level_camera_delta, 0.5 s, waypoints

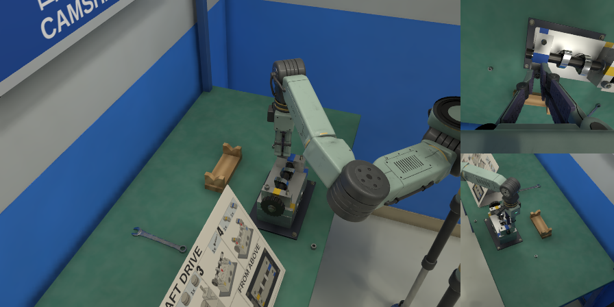R 129 795 905, 0 100 0, -21 0 -98, 11. Base. Camera 945, -2 67 74, 100 3 0

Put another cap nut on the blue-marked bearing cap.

R500501500499584500515 B500500500
